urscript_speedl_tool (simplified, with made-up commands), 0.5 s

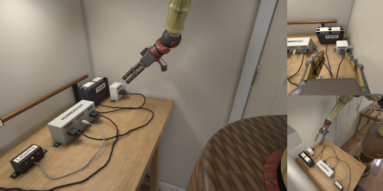R -69 297 806, -66 70 27, 36 -2 93, 77. Camera 470, -1 45 89, 100 2 0

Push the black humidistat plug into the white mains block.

speedl(in_tool([0.000, -0.001, -0.002, 0.00, 0.01, 0.01]), a=5)
rq_move(0)
